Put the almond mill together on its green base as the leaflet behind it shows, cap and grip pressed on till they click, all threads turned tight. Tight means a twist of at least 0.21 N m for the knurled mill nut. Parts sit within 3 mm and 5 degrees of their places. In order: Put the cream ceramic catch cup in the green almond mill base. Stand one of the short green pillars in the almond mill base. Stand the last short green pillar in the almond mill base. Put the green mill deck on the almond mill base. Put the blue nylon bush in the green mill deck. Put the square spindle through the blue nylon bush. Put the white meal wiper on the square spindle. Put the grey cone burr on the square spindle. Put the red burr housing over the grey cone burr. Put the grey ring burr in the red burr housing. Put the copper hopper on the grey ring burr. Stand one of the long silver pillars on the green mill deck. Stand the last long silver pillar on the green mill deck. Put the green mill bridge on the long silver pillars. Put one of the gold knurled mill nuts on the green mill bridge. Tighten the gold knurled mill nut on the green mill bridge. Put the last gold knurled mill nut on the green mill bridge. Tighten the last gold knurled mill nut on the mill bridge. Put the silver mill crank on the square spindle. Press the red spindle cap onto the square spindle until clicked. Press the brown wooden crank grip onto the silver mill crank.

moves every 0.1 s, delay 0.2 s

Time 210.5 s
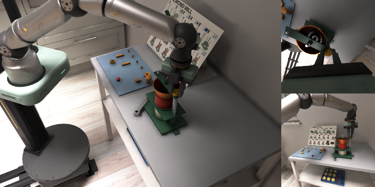C546 R527654400500600500585500448025e445584437

R500500500500512500500
R500500500500511500500
R500500500500509500500
hold
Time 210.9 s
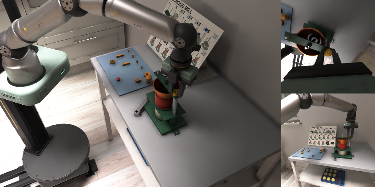C546 R527654400500600500577500436025e445584437

hold
R500500500500502500511
hold
hold
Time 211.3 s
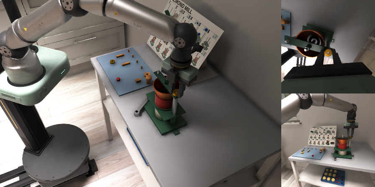C546 R527654400500600500573500432026e445584437

hold
hold
hold
R500495500
R500488500500499500500
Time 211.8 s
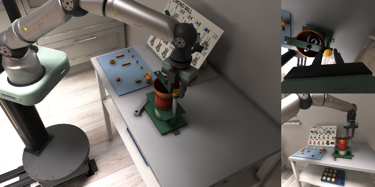C546 R527654400500600500572500431037e445584437

R497478504500497500500
R493473510500493500504
R486476523500485500500
R478486534500477500500
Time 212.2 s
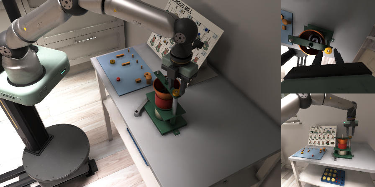C546 R526647402500600500575500434037e443580439

R472495542500471500500
R470503545500469501500
R470512546500469501500
R470518546500469500500
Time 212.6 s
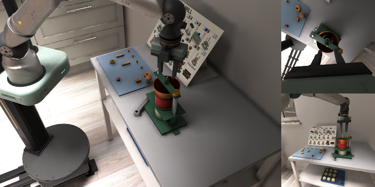C546 R516642417501600500594499466041e430565448

R470522545500469500500
R471524545500469501500
R471524545500469501500
R470524545501469500500
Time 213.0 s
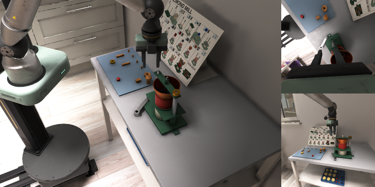C546 R502651438500600499599500513041e419556454

R470524545501469500500
R471525545500469501500
R471525545500470501500
R471524544500470500500
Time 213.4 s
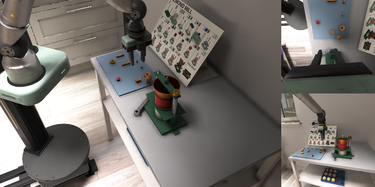C546 R489662458500600500581500558041e413553458

R471524544500469500500
R471525545500469500500
R471525545500470501500
R471525544500470501500
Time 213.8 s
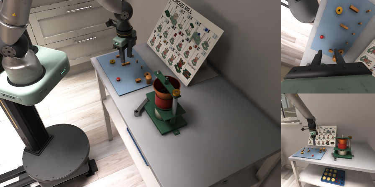C546 R476673478500600499545500589041e412552463

R471524543501470500500
R473523540501472500500
R480521530500479500500
R487517520500487500500
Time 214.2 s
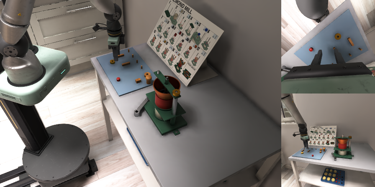C546 R463684497500600500500500600041e415555470

R493511510500494500500
R498507503
hold
R501501499
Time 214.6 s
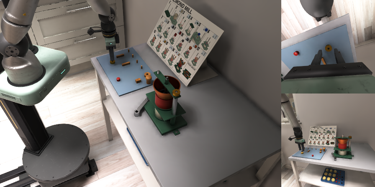C546 R458690505500600499482501598041e418557474

hold
R500500500
hold
hold
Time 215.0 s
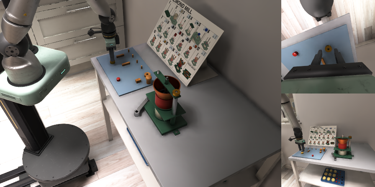C546 R458691505500600500483501598041e418557474

hold
R500504500
R500509500
R500514500501499500500
R500517501
R500514500500500500500
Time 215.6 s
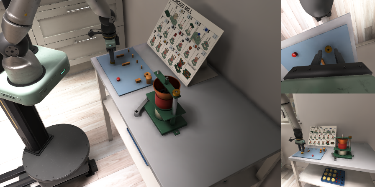C546 R458694505500600500482500598041e421559475

R500508500
hold
hold
R500500500500500500460
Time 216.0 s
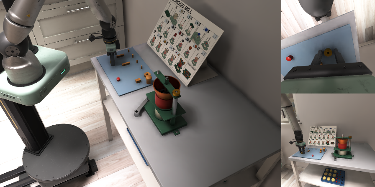C546 R458699505500600500482500598041e423562476

hold
hold
R500500500
hold
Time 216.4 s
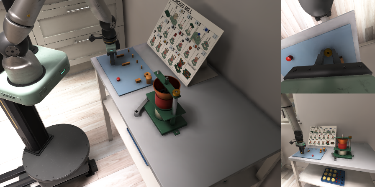C546 R458699505500600500482500598025e423562476

hold
R502497498500499500500
R504492494500496500500
R511484485500488500500
R519477475500480500500e497492466
R525473465500474500500
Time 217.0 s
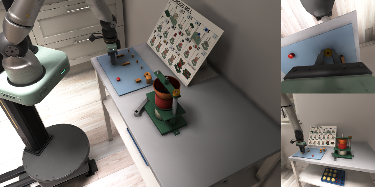C546 R461695502500600500473500596025e422560472

R529470459500470500500
R530470458500469501500
R532470457500468500500
R532470457500468500500
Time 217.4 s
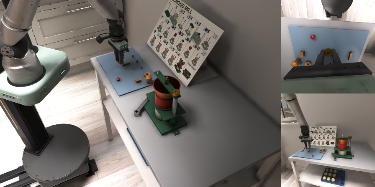C546 R473682485500600500435500576025e420557454

R530470458500468500500
R530470458500468500500
R531470458500468500500
R531470458500467500500
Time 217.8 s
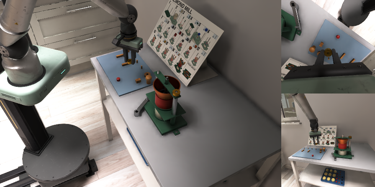C546 R487668466500600500407500536025e418557440

R531471458500467499500
R531470458500468499500
R530471458500469500500
R529475460499470500500
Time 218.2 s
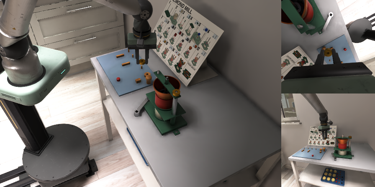C546 R501655447500600501401500486025e419561429

R526482465499473500500
R518493475500481500500
R511504485500489499500
R505506494500495499500
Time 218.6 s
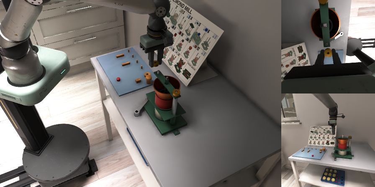C546 R511647431499600500414499450025e424568421

R501505499
R500503500
hold
hold
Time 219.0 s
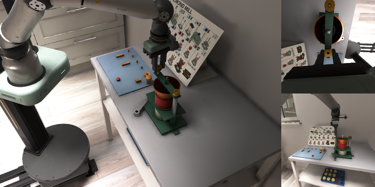C546 R513649430500600500416500446025e425570420

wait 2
R500501501
R500502501
R500503500
R500504500
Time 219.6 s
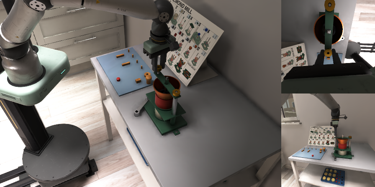C546 R513650430500600500416500446025e425570420

R500506500
R500506500
R500504500
R500503500500501500500
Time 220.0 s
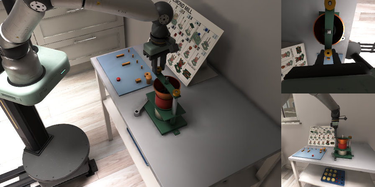C546 R513652430500600500416500446025e426570420

R500501500500511500500
R500501500500524500500
R500502500500539500500
R499502500500550500500
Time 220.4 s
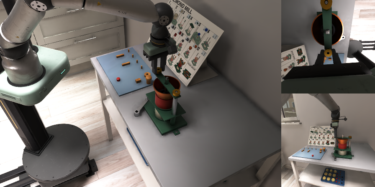C546 R513652430500600500408500462025e426570421

R499502500499554500500
R499502500500555500500
R499502500500555500500
R499502500500556500500e502497511
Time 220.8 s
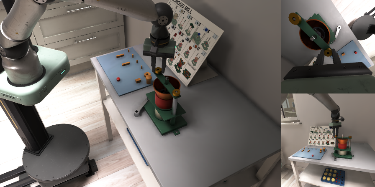C546 R513652430501600500408500540025e426567428

R499502500500556501500
R499502500500555501500
R499502500500555500500
R499502500500555500500
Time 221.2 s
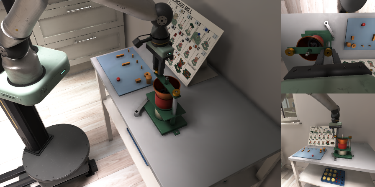C546 R513652430500600500469500595025e427565433

R499502500500555501500
R500502500500556501500
R500502500500555500500
R500502500500555500500
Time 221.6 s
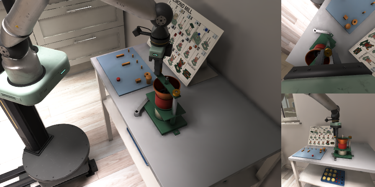C546 R513652430500600500551500586025e428564439

R500502500500555500500
R500502500500555500500
R500502500500555500500
R500502500500555500500
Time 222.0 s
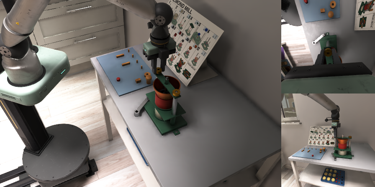C546 R513652430500600500598500520025e429564445

R500502500500555500500
R500502500500556500500
R500502500500556500500e503501510
R500502500500553500500
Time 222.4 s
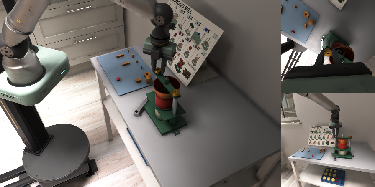C546 R513652430500600500579500439025e430564451

R500502500500543500500
R500502500500531500500
R500502500500517500500
hold
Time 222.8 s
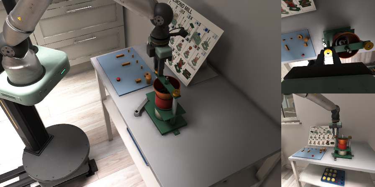C546 R513652430500600500526500403025e431565455

hold
R500500500
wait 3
R500500500500500500510
hold
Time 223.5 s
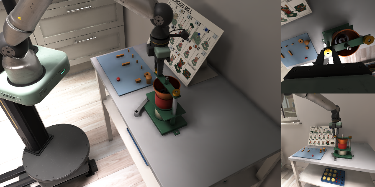C546 R513652430500600500521500402025e431565455

R500500500500499500500
R500501500500490500500
R500501500500479500500
R500501500500465500500
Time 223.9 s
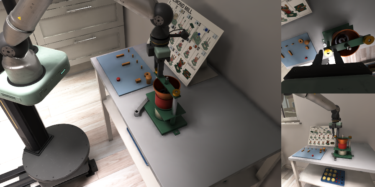C546 R513653430500600500524500403035e431565455

R500500500500452500500
R500500500500446500500
R500500500500446500500
R499500500500446500500
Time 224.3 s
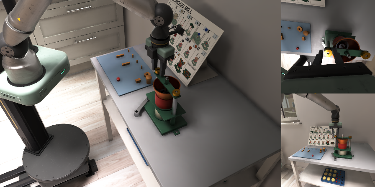C546 R513653430500600500575500434035e430564450

R499500500500445500500
R500500500500445501500
R501500500500445501500
R500500500500446500500
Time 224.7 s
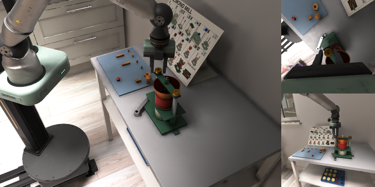C546 R513653430500600500599500512035e429564445

R499500500501446500500
R500500500501445500500
R501500500500445500500
R500500500500446500500
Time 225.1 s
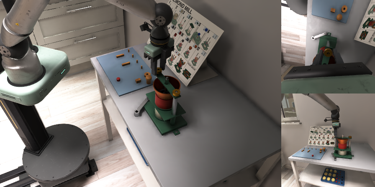C546 R513653430500600500557500582035e428564439

R500500500500446500500
R500500499500445500500e498503484
R500500500500445500500
R500500500500445500500
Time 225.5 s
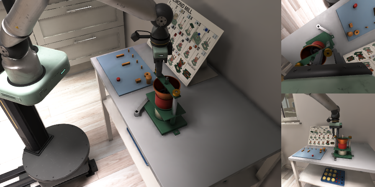C546 R513653430500600500477500597035e427565433

R500500501500445500500
R500500500500446500500
R500500499500446500500
R500500500500445500500
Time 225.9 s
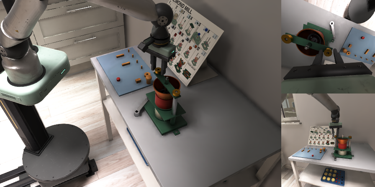C546 R513653430500600500411500546035e427567427

R500500500500445500500
R500500500500446500500
R500501500500447500500e500509483
R500500500500455500500
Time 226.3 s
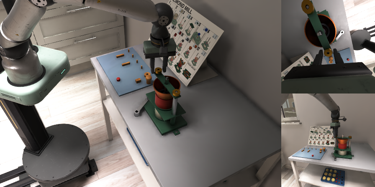C546 R513653430500600500407500464035e426570421

R500500500500466500465
R500500501500481500500
hold
hold
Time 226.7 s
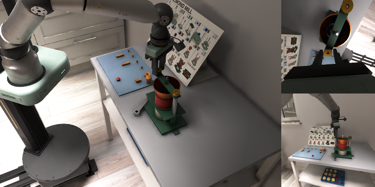C546 R513653430500600499444500417025e426572417

hold
R500501500500509500500
R500501500500522500500
R500501500500536500500
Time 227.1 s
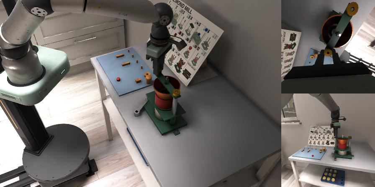C546 R513653430500600500441500419025e426572417

R500501500500548500500
R500501500500554500500
R500501500500555500500
R500501500500554500500
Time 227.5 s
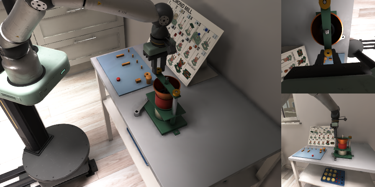C546 R513653430500600500403500474025e426569423

R500501500500554500500
R500501500500555500500
R500501500500555500500
R500501500499555500500
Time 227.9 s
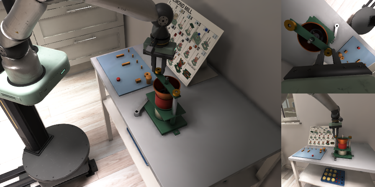C546 R513653430500600500417500555025e427567429

R500501500499555500500e501497511
R499501500500554500500
R499501500500554500500
R499501500499555500500
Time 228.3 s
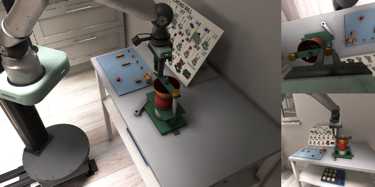C546 R513653430500600500486500599025e427565434

R499501500500555500500
R499501500500554500500
R499501500500554501500
R499501500500555501500
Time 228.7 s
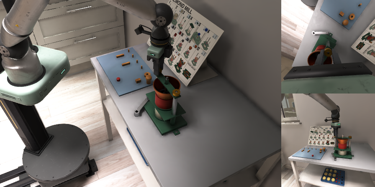C546 R513653430501600500565500576025e428564441

R499501500500555500500
R500501501500555500500
R500501501500554501500
R500501500500554500500
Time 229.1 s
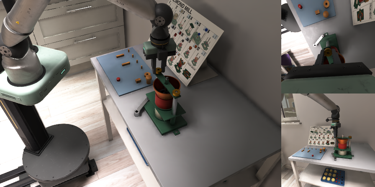C546 R513653430500600500600500502025e429564446

R500501500500555500500
R500501500500555500500
R500501500500554500500
R500501500500545501500
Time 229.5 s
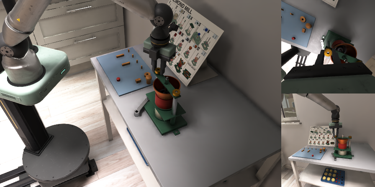C546 R513653430500600500568500427025e430564452

R500501500500533500500
R500501500500519500500
hold
R500501500500501500500
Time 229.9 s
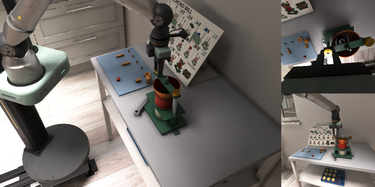C546 R513653430500600500522500402025e431565456

hold
R500501500500500500510
hold
R500500500500499500500
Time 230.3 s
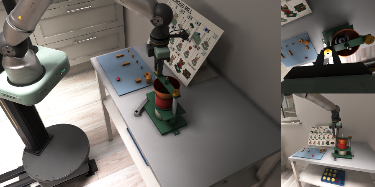C546 R513653430500600500521500402035e431565456

R500500500500490500500
R500500500500478500500
R500500500500464500500e497498488
R500499500500452500500
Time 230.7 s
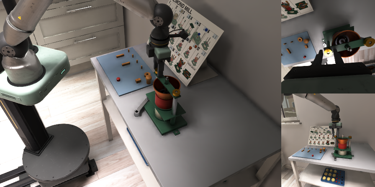C546 R513653430500600500537500407035e431565455

R500499499500447500500
R500500500500445500500
R500500500500445500500
R500500500500446500500
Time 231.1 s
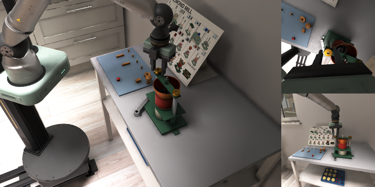C546 R513653430500600500592500460035e430564449

R500500501500446501500
R500501500500445501500
R500501500501445500500
R500500500501446500500
